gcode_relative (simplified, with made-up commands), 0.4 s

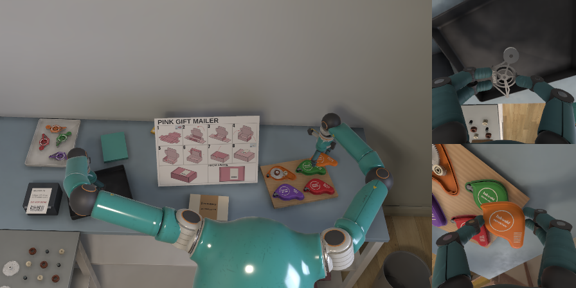R 610 -238 81, 1 -1 -100, 85 -53 2, 66, tips 0 -41 145, 12 39 147, -12 44 147. L 309 671 63, 1 -1 -100, 5 -100 1, 35, tips 0 27 129, 12 -26 130, -12 -26 130. Base. Camera -608 90 1652, 61 6 -79, 13 -99 3

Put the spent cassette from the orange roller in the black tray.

T1 G91 G1 X0.0 Y0.0 Z0.0 A0.0 B0.0 C0.0 S50.7
T2 G91 G1 X-4.1 Y-2.8 Z-32.9 A0.0 B0.0 C0.0 S20.3
